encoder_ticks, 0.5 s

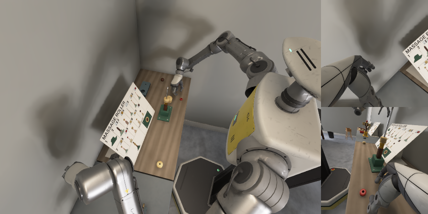R joints 48 72 -98 71 -23 55 82, 474 -411 54, -34 12 -93, 34 94 0, 23, tips 15 23 122, 17 78 123, 7 47 80, -11 43 71. L joints 23 53 -2 126 48 -98 36, 582 397 340, 0 0 -100, -100 0 0, 104, tips 9 10 133, 25 -112 135, 7 -113 135, -11 -113 131. Torso joints 839. Base. Camera 302 432 982, 21 -56 -80, -91 -40 4
2597,2867,931,2857,1786,2674,2985,23,15,23,122,17,78,123,7,47,80,-11,43,71,2310,2655,2022,3485,2591,936,2454,104,9,10,133,25,-112,135,7,-113,135,-11,-113,131,839,0,0,2048

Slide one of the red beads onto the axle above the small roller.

2543,2852,940,2877,1789,2625,2948,23,15,23,122,17,78,123,7,48,80,-10,43,72,2310,2655,2021,3485,2591,936,2453,104,9,10,133,25,-112,135,7,-113,135,-11,-113,131,839,0,0,2048
